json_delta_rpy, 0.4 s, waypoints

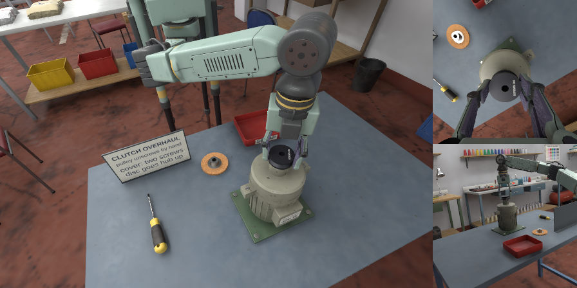R 822 85 246, 0 0 -100, 54 84 0, 55. Base. Camera 1074 -124 628, -66 16 -74, 32 95 -8

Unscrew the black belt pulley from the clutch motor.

{"arm": {"position": {"x": 0.5, "y": -0.1, "z": 3.4}, "rotation": {"roll": 0.0, "pitch": 0.1, "yaw": 29.8}, "grip": 0.38}, "base": {"forward": -0.3, "left": -0.4, "turn_left": 0.0}}
